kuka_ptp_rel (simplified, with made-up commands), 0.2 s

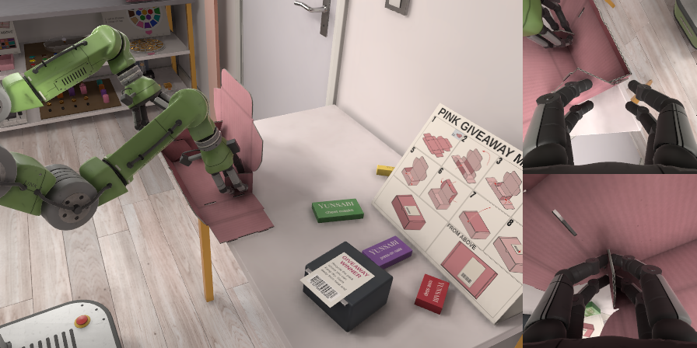R joints -19 2 28 80 135 108 100, 579 -78 764, 40 -6 -91, 44 89 13, 0, tips 18 -8 144, 18 6 145, -18 7 147, -18 -7 146. L joints 8 -44 79 73 63 -109 -6, 478 139 835, 35 -42 -84, -69 49 -54, 51, tips 18 34 147, 18 -33 147, -18 -33 146, -18 33 147. Torso joints 632. Base. Camera 202 -890 1434, 39 72 -58, 88 -47 2

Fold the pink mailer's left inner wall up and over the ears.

R: PTP_REL {A1 0.11, A2 0.24, A3 -1.01, A4 -0.49, A5 0.85, A6 -1.69, A7 0.94}
L: PTP_REL {A1 0.11, A2 -0.03, A3 -0.62, A4 0.18, A5 0.12, A6 0.94, A7 -0.70}
L: GRIP(52.4)
